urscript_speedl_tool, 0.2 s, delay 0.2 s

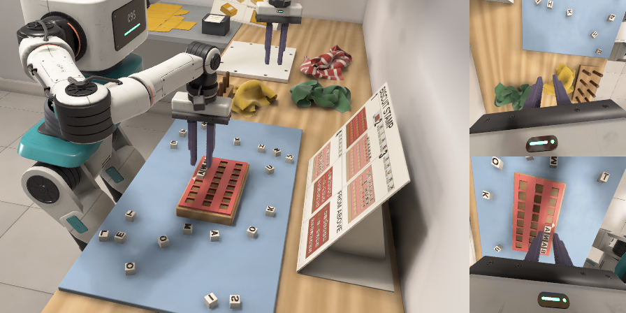R -50 581 865, 0 100 0, -99 0 16, 27. L 144 463 1256, 0 100 0, -100 0 -4, 27. Base. Camera 664, 3 55 84, 100 -5 0

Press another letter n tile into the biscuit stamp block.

speedl(in_tool([-0.213, 0.016, -0.001, 0.00, 0.01, -0.69]), a=5) # right
rq_move(201) # right
speedl(in_tool([0.000, 0.000, 0.000, 0.00, 0.00, 0.00]), a=5) # left
rq_move(201) # left
set_base([0.000, 0.000, 0.00])
